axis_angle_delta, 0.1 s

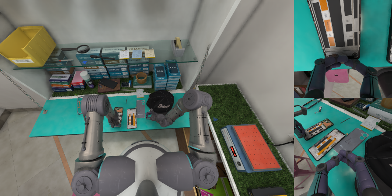R 330 -23 844, 52 58 -63, 74 -67 0, 0, tips 0 -4 94, 8 -1 96, -8 0 95. L 291 205 766, 1 14 -99, -29 -95 -13, 0, tips 0 7 85, 8 2 82, -8 -8 86. Camera 48 -4 1528, 52 -3 -86, -6 -100 0

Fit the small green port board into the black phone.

right position: -0.2 -1.0 0.5; rotation: -0.53 0.85 -0.02 1.2; thumb: 0.0 0.1 0.0; index: 0.0 -0.1 0.0; middle: 0.0 0.0 0.1
left position: 0.1 0.4 -0.6; rotation: 0.08 -0.81 -0.58 0.2; thumb: 0.0 -0.9 -0.7; index: 0.0 0.2 -0.2; middle: 0.0 1.5 -1.1
